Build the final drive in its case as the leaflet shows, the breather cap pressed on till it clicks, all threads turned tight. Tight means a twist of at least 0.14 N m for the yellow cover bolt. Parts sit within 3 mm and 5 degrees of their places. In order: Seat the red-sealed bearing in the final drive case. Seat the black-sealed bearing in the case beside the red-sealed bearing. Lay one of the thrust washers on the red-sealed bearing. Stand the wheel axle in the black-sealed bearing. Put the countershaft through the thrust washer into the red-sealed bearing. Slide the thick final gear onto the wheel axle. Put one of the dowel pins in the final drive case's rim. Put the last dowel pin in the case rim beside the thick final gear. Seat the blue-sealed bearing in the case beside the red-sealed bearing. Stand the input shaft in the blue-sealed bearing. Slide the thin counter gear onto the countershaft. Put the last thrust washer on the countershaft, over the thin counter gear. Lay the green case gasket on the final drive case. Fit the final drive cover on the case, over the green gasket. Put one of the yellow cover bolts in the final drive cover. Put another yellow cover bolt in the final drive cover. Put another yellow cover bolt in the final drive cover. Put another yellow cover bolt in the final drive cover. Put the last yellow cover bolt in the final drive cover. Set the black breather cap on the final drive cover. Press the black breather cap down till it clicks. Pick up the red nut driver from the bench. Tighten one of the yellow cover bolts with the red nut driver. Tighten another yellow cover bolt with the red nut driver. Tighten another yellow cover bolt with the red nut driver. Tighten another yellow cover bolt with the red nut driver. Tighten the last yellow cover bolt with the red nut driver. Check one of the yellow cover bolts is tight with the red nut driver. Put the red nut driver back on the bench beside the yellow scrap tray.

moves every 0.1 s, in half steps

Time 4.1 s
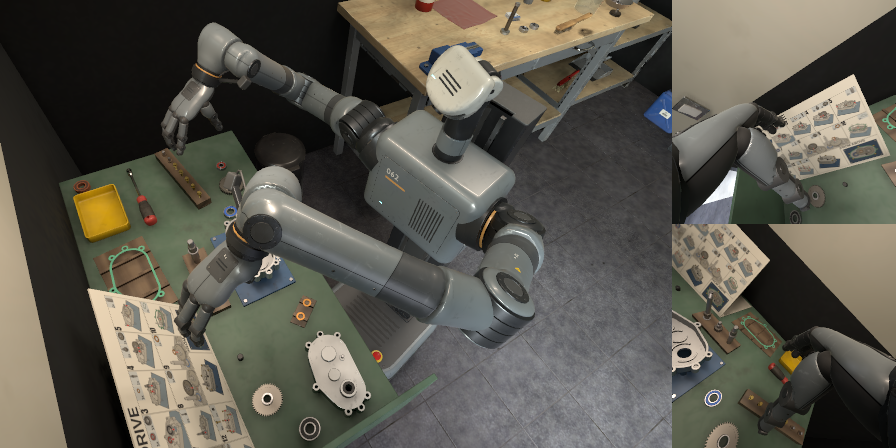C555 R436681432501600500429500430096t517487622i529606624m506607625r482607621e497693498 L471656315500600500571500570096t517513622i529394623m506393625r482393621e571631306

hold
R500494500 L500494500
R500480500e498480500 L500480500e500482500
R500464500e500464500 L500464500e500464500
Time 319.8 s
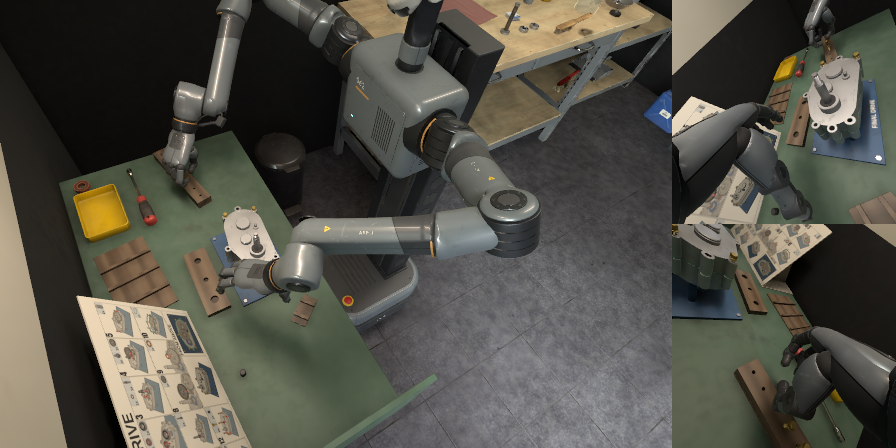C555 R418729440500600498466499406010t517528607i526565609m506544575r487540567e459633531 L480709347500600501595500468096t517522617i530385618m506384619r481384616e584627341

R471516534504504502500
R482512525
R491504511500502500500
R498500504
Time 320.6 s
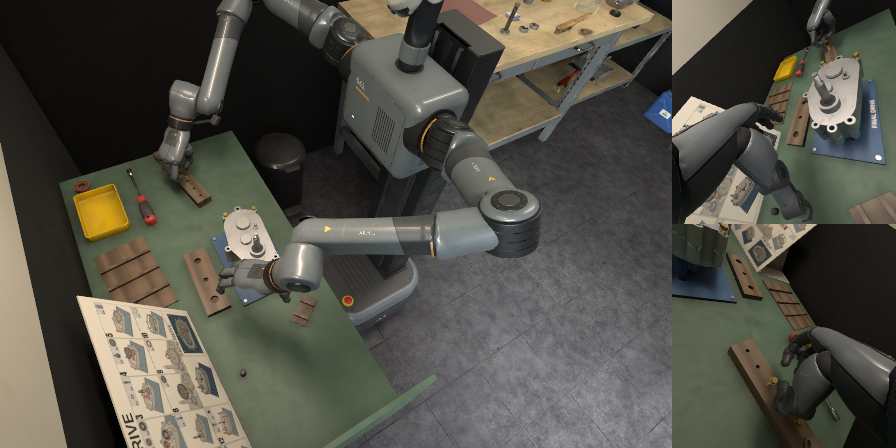C555 R413734446500600500464500407010t517528607i526565609m506544575r487540567e459635533 L480709347500600501595500468096t517522617i530385618m506384619r481384616e584627341

R500532500502500500500
R500532502
R500526502
R502520500
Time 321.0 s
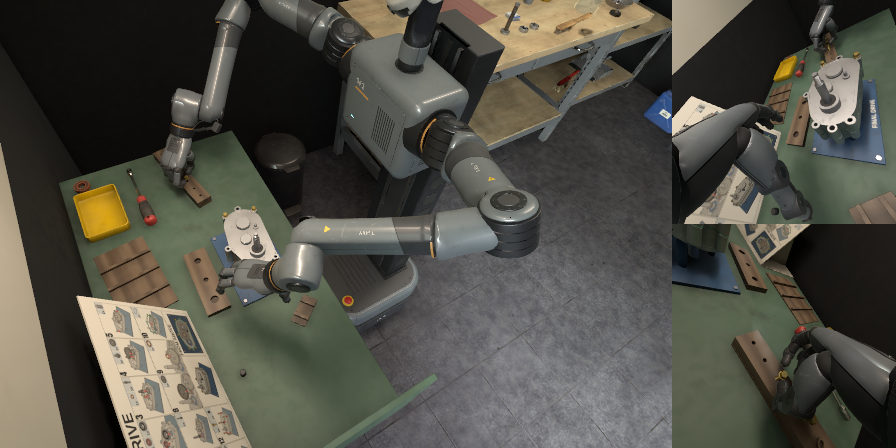C555 R413740446500600501464501407010t517528607i526565609m506544575r487540567e458639531 L480710347500600501595500468096t517522617i530385618m506384619r481384616e584627341

R502516500
R500514500
hold
hold
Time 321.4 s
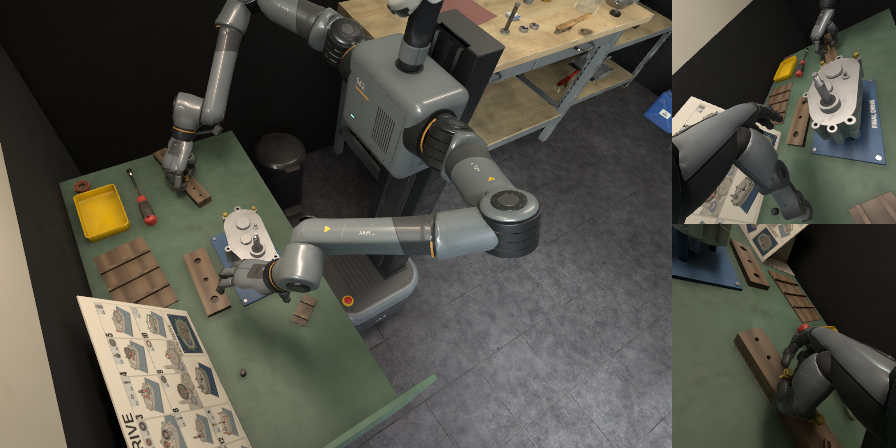C555 R413743446500600501464500407010t517528607i526565609m506544575r487540567e457641531 L480710347500600501595500468096t517522617i530385618m506384619r481384616e584627341

R500500500
Rt500505500i499495500
hold
Ri499495500
Ri499495500
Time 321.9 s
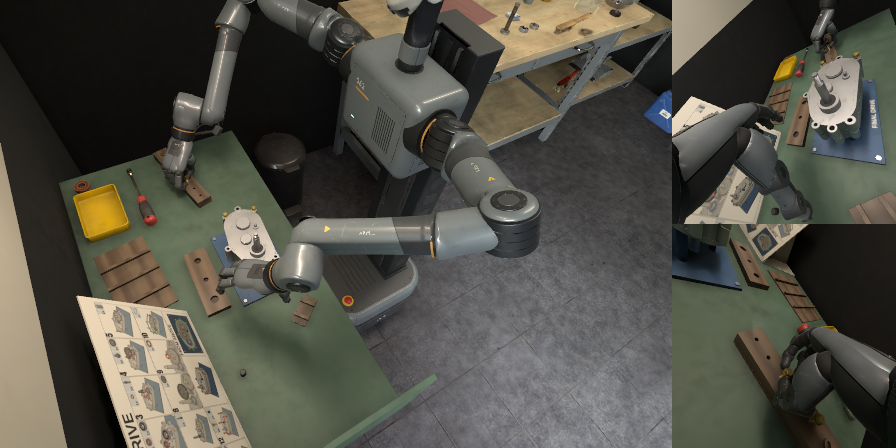C555 R413743446500600500464500407003t517532607i525560609m506544575r487540567e457641531 L480710347500600501595500468096t517522617i530385618m506384619r481384616e584627341

Ri499495500
Rt500501500i499495500
Rt500503500i499495500
Rt500504500i499495500
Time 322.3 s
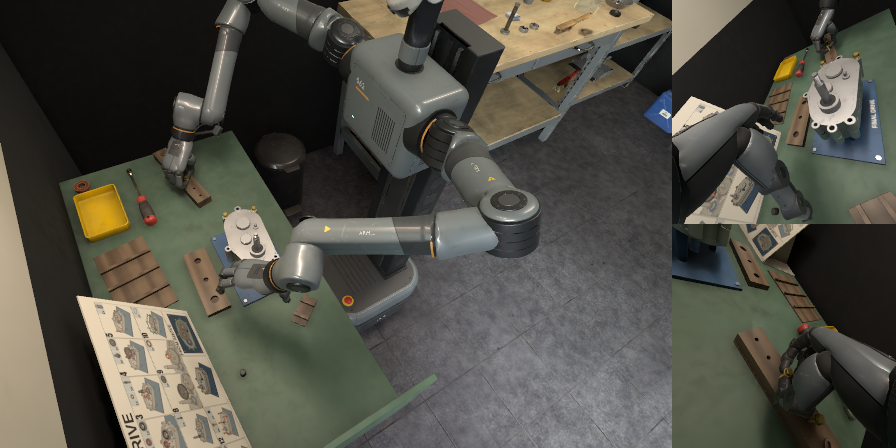C555 R413743446500600500464500407000t517534608i525554609m506544575r487540567e457641531 L480710347500600501595500468096t517522617i530385618m506384619r481384616e584627341

Rt500504500i500496500
Rt500500499i500499499
Rt501502498i500497497m500500498r500500498
Rm500500497r500500497
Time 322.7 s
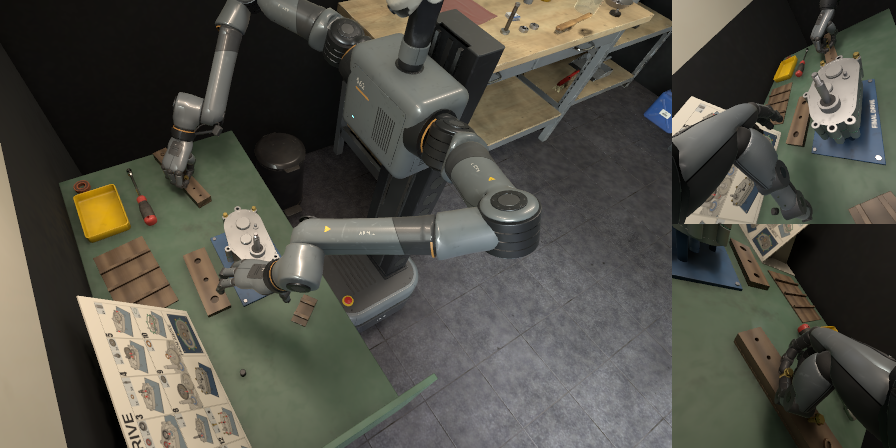C555 R413743446500600501464500407000t517535607i524552608m506544574r487540566e457641531 L480710347500600501595500468096t517522617i530385618m506384619r481384616e584627341

Rt501504499
Ri500497499m500500497r500500497
R500496500m500500497r500500497
R500492500m500500497
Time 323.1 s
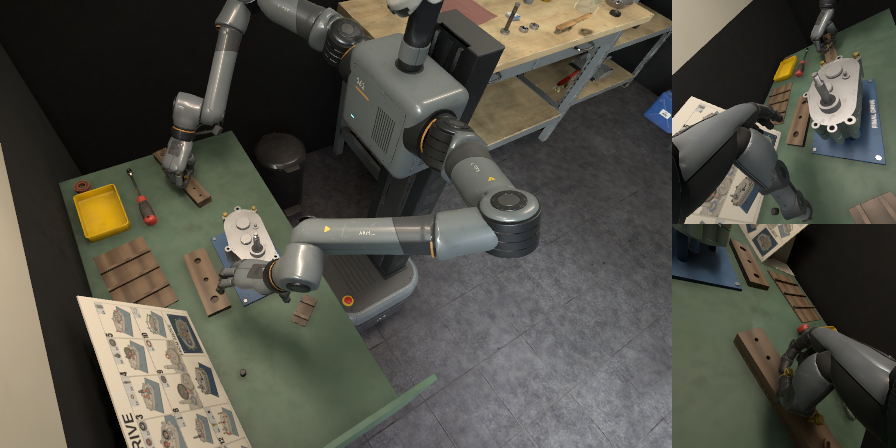C555 R413742446500600501464500407000t517536607i524552609m506544570r487540562e457641531 L480710347500600501595500468096t517522617i530385618m506384619r481384616e584627341

R500486502
R500482502m500500498r500501498
R500482500
R500482500
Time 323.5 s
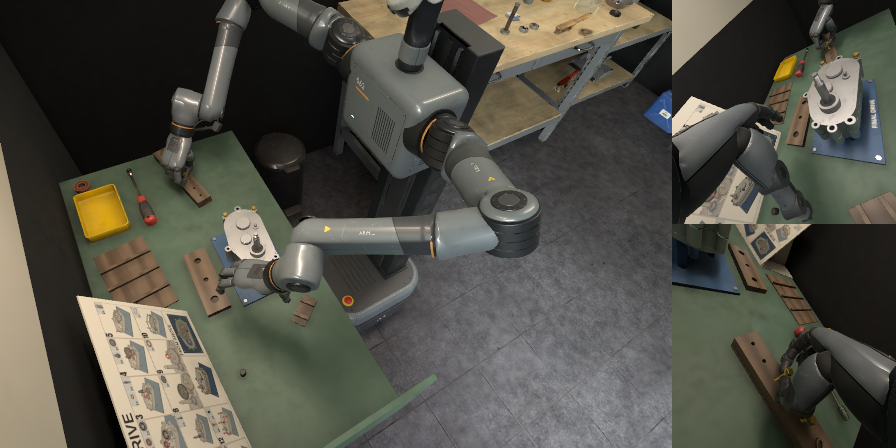C555 R413739446500600500464500407000t517536608i524552609m506544568r487541560e458639532 L480710347500600501595500468096t517522617i530385618m506384619r481384616e584627341

R500480500
R500476500
R500472500e506482502
R502468500e508480505
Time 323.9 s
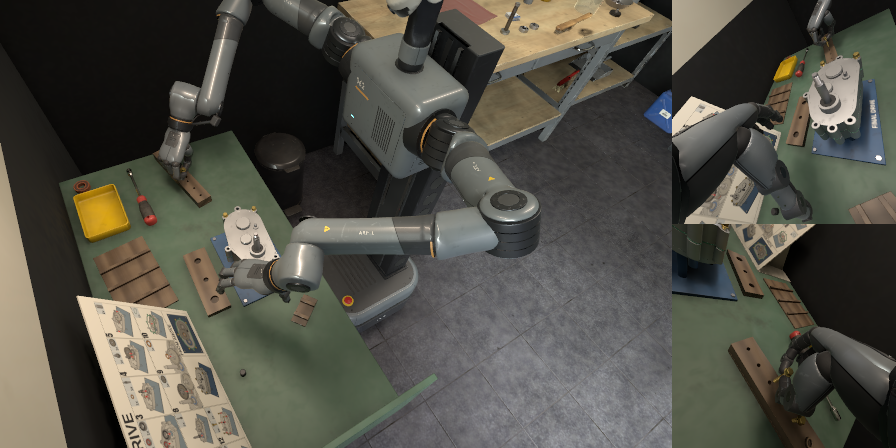C555 R413733446500600500464500407000t517536608i524552609m506544568r487541560e459636533 L480709347500600501595500468096t517522617i530385618m506384619r481384616e584627341

R502474500
R502488500
hold
hold
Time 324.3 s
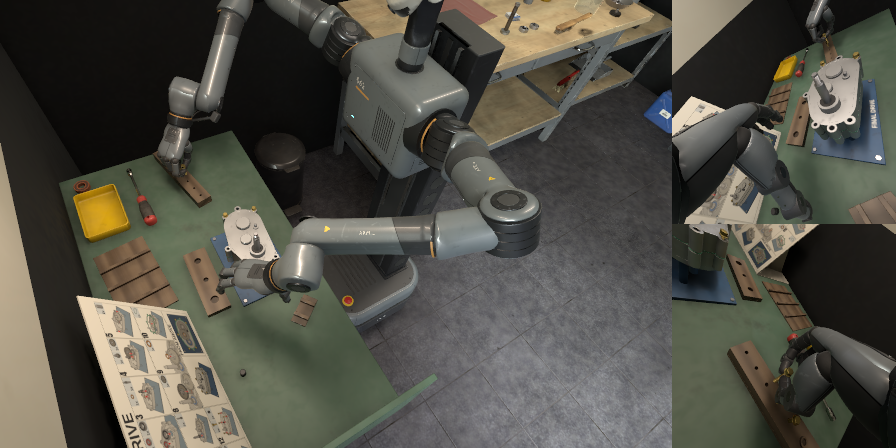C555 R413731446500600500464500407000t517536608i524552609m506544568r487541560e460634534 L480710347500600501595500468096t517522617i530385618m506384619r481384616e584627341

R505492490500498500500
R512482479500494500500
R521472465502492502500
R528466454502490502500
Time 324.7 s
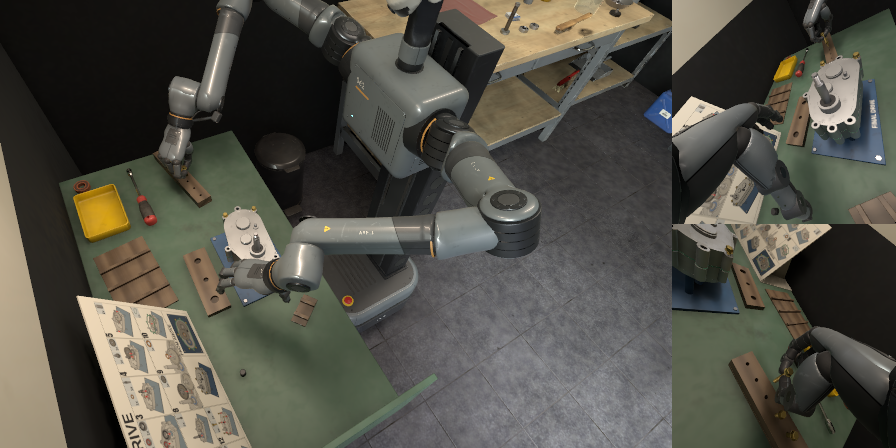C555 R417726441499600501468501405000t517536608i524552609m506544568r487541560e460633532 L480710347500600501595500468096t517522617i530385618m506384619r481384616e584627341

R537456441502486502500
R541448431502482502500e493474463
R548446423504480500500
R550448420504478502500
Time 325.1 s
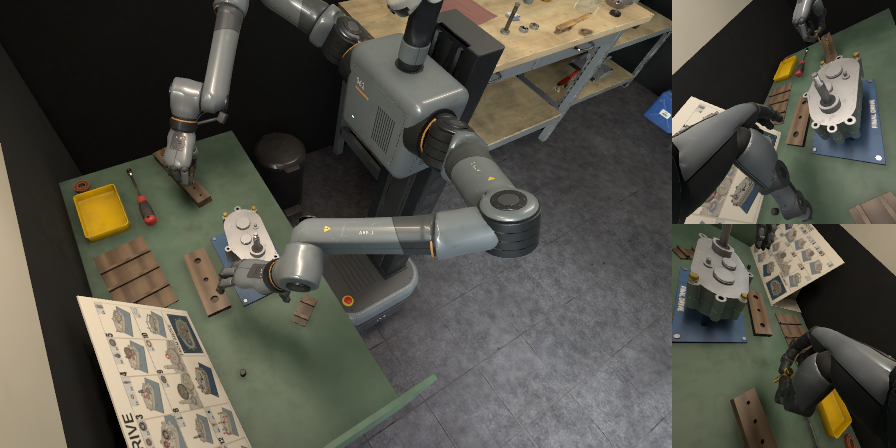C555 R426715425497600503481502402000t517536608i524552609m506544568r487541560e458628525 L480710347500600501595500468096t517522617i530385618m506384619r481384616e584627341

R553462414504480502500
R553478410502482500500e485488431
R555490408502482500500e486492421
R555496408504482502500e488498415
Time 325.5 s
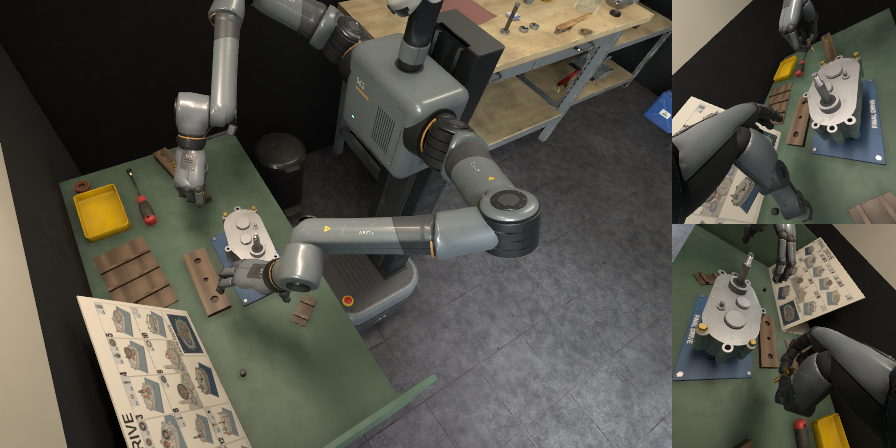C555 R438711406496600505496505400000t517536608i524552609m506544568r487541560e455625511 L480709347500600501595500468096t517522617i530385618m506384619r481384616e584627341

R557500408504480502500e492502413
R555500408502480502500e496506413
R555500410502480500500e500512416
R550500416502482500500e506514420
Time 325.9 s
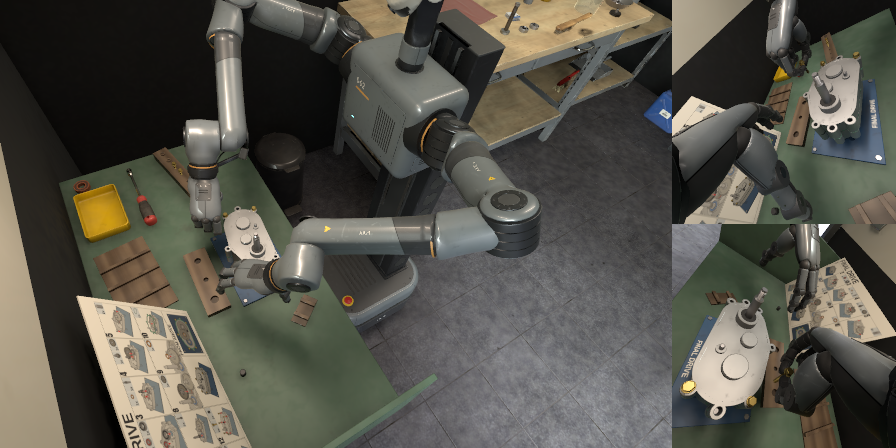C555 R450711386494600507511508401000t517536608i524552609m506544568r487541560e455627491 L480710347500600501595500468096t517522617i530385618m506384619r481384616e584627341

R544498427502484502500
R536498443502486502500
R525504462
R511508481
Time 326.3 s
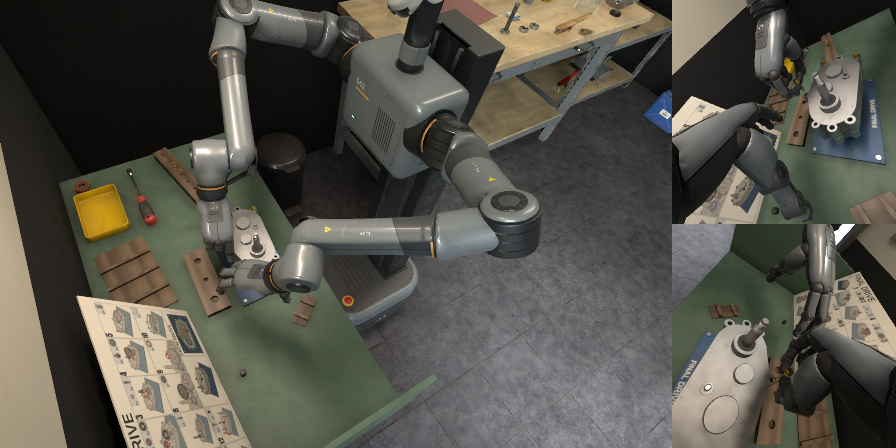C555 R457712374493599508518509402000t517536608i524552609m506544568r487541560e457630479 L480710346500600501595500468096t517522617i530385618m506384619r481384616e584627341

R502506494
R500502498
hold
hold
R500504502500498500500
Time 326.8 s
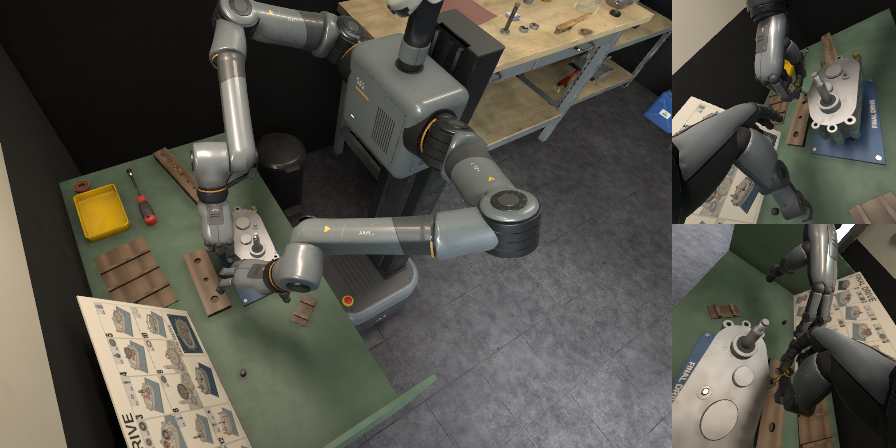C555 R457712374493599508518509402000t517536608i524552609m506544568r487541560e457631478 L480710347500600501595500468096t517522617i530385618m506384619r481384616e584627341

R500508502502498500500
R500508502
R500506500
hold
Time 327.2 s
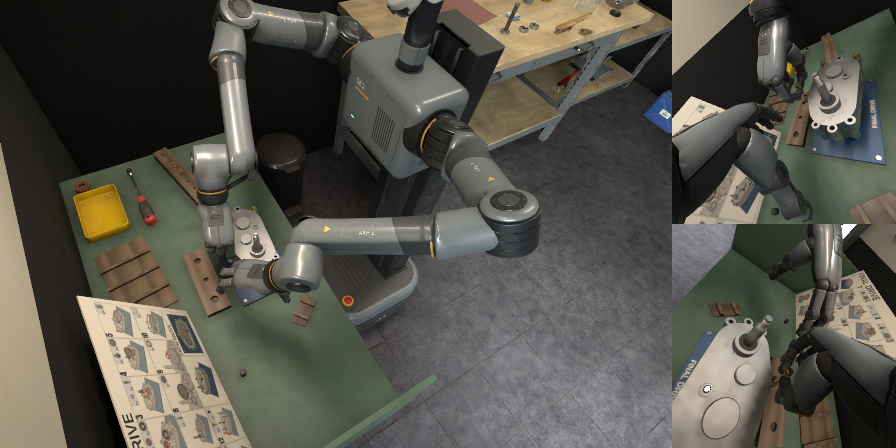C555 R457714374493599509519510402000t517536608i524552609m506544568r487541560e457632477 L480710347500600501595500468096t517522617i530385618m506384619r481384616e584627341

R502502498
R502500498498500498500
R500500500496500498500
R498502502492500495500i500497499m500500499r500501500
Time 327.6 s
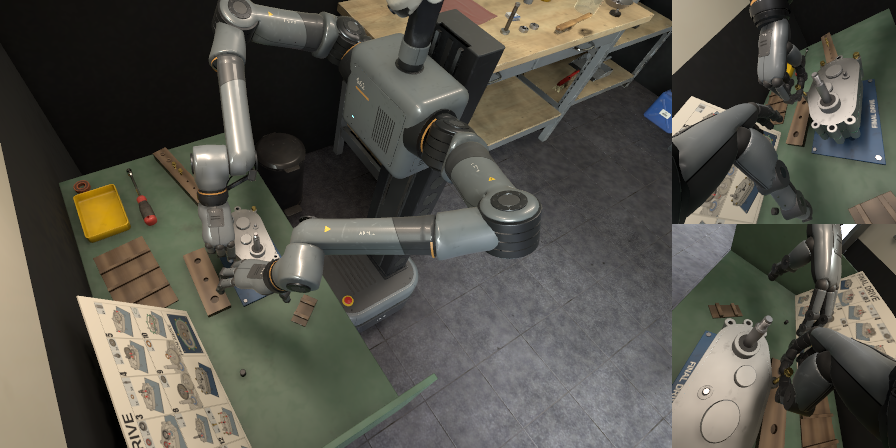C555 R458714374494600507519508402000t517536607i524551609m506544568r487541560e456632478 L480710347500600501595500468096t517522617i530385618m506384619r481384616e584627341

R498506506490500493500
R497508508487500491500
R496510506483500489500e488516527
R498516504485500489500t500502499i500498499
